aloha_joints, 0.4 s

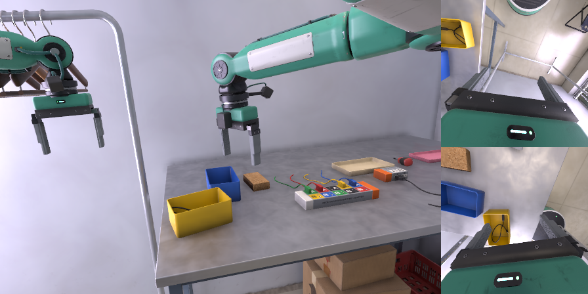R joints 72 73 -81 108 79 -84 -71, 521 -442 198, 2 -5 -100, -96 -29 0, 110. L joints 92 8 -96 79 -87 84 -110, 619 -52 257, 0 0 -100, 0 100 0, 110. Torso joints 833. Camera -44 -242 374, 94 -25 -25, -28 -96 -8
[1.601, 0.148, -1.680, 1.373, -1.523, 1.474, -1.920, 1.00, 1.259, 1.269, -1.421, 1.887, 1.382, -1.473, -1.239, 1.00, 0.833]

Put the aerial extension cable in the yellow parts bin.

done
